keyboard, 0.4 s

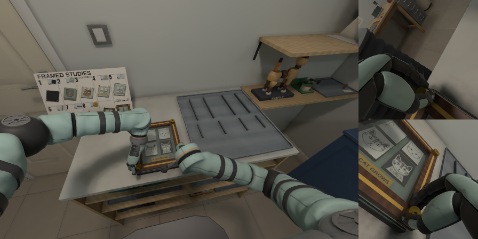R 13 538 289, 0 100 0, -10 0 99, 14, tips 18 27 104, 19 51 105, 6 55 105. L -164 539 253, 1 100 0, 17 0 99, 10, tips 19 -29 103, 20 -49 105, 4 -55 104. Base. Head -12 42. Camera 592, 1 72 70, 100 -2 0

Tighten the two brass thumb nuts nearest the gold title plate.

R> d1 r2 x14 thumb -4 -2 1 middle -1 -2 -2 L> d1 r3 x10
